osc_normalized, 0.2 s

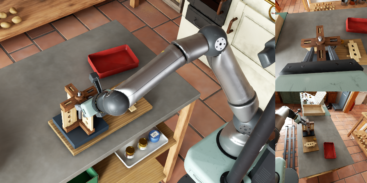R 402 482 185, 71 3 -71, 5 -100 0, 48. Base. Camera -283 911 1183, 47 -46 -75, -62 -78 9

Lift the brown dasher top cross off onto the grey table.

[0.000, 0.001, -0.003, -0.002, 0.012, -0.015, 0.14, 0.000, 0.000, 0.000]
